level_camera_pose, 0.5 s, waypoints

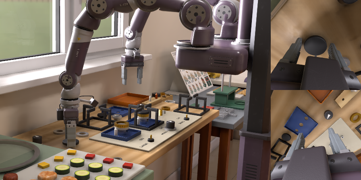R -4 372 1963, 0 100 -1, 91 0 41, 65. L -215 496 1462, 1 100 -1, -24 1 97, 72. Base. Camera 514, 1 21 98, 100 -3 0
R499593741500600499591500541065 L446624615501600499476501597072 B500500500

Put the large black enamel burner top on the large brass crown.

L446624616501600499476501597027
